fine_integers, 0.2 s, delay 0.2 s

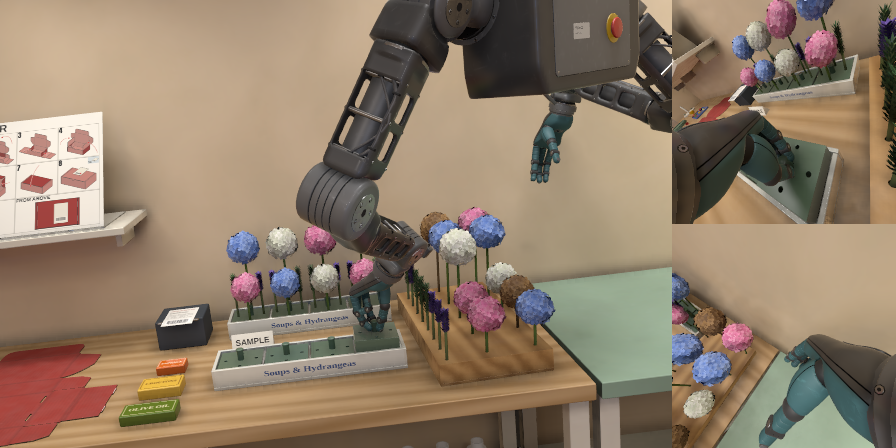R 249 -395 340, -25 49 -83, 77 -43 -48, 96, tips 15 -12 123, 21 106 124, 4 106 125, -13 107 122. L 366 124 84, 2 -1 -100, -99 -13 -2, 5, tips 15 -35 125, 24 -55 125, 6 -55 125, -10 -43 56. Base. Camera -634 1067 617, 74 -64 -21, -67 -74 -11
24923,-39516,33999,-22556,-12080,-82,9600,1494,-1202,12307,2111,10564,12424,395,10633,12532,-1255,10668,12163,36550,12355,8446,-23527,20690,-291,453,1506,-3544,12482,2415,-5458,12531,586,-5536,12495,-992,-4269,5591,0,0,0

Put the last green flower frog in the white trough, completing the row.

24977,-39523,34004,-22558,-12082,-86,9600,1492,-1200,12307,2112,10562,12425,393,10631,12533,-1256,10666,12164,36005,11979,8172,-23541,20678,-305,0,1681,-5286,11876,2170,-4632,12235,553,-4680,12056,-990,-4273,5583,-10,-5,-2
